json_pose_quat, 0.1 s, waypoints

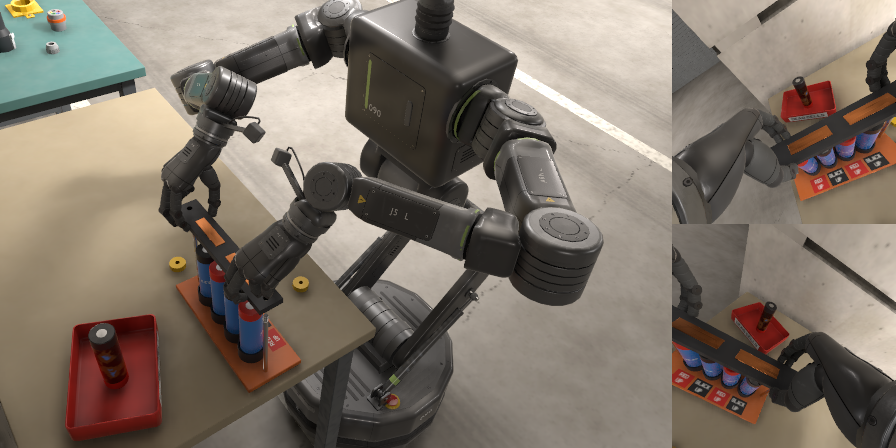R 484 -43 204, 0 17 -99, 100 0 0, 39, tips 15 19 124, 23 72 125, 7 73 125, -10 43 56, -22 42 51. L 484 140 202, 0 -18 -98, -100 0 0, 39, tips 15 -19 124, 24 -73 125, 6 -73 125, -10 -43 56, -22 -42 51. Base. Camera 805 651 925, -49 -52 -69, -78 62 9
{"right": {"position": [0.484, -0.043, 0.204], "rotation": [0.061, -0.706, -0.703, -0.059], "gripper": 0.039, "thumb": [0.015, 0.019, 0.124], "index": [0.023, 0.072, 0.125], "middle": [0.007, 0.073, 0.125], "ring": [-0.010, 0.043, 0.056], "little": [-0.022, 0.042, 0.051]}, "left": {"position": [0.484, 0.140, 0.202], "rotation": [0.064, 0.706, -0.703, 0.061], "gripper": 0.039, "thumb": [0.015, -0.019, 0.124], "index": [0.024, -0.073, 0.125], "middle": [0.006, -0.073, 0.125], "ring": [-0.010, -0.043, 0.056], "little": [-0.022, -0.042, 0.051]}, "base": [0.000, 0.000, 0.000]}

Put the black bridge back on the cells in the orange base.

{"right": {"position": [0.490, -0.029, 0.197], "rotation": [0.061, -0.715, -0.694, -0.063], "gripper": 0.024, "thumb": [0.017, 0.041, 0.119], "index": [0.022, 0.061, 0.123], "middle": [0.006, 0.063, 0.123], "little": [-0.021, 0.041, 0.051]}, "left": {"position": [0.494, 0.155, 0.196], "rotation": [0.062, 0.697, -0.712, 0.063], "gripper": 0.024, "thumb": [0.016, -0.041, 0.119], "index": [0.022, -0.061, 0.123], "middle": [0.006, -0.063, 0.122]}, "base": [0.000, 0.000, 0.001]}
